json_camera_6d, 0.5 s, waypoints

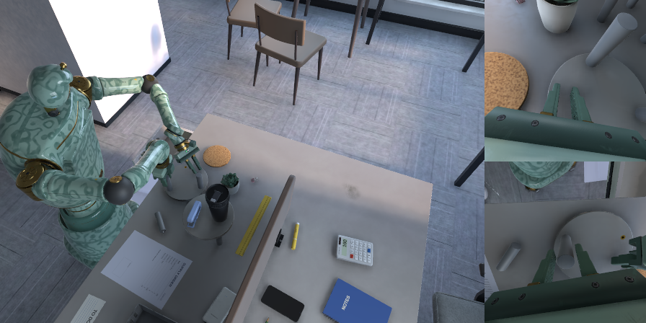R -335 82 1497, 0 62 78, 23 -76 61, 37. L -217 38 1608, 46 83 31, -71 56 -43, 20. Base. Camera 2053, -1 -62 -78
{"right": {"position": [-0.335, 0.082, 1.497], "rotation": [-0.973, -0.179, 0.143, 0.229, -0.762, 0.605], "gripper": 0.037}, "left": {"position": [-0.217, 0.038, 1.608], "rotation": [0.534, 0.022, -0.845, -0.708, 0.558, -0.433], "gripper": 0.020}, "base": [0.000, 0.000, 0.000]}

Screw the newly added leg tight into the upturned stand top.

{"right": {"position": [-0.334, 0.083, 1.497], "rotation": [-0.725, 0.538, -0.430, -0.689, -0.568, 0.451], "gripper": 0.037}, "left": {"position": [-0.217, 0.042, 1.614], "rotation": [0.540, 0.031, -0.841, -0.707, 0.560, -0.433], "gripper": 0.020}, "base": [0.000, 0.000, 0.000]}
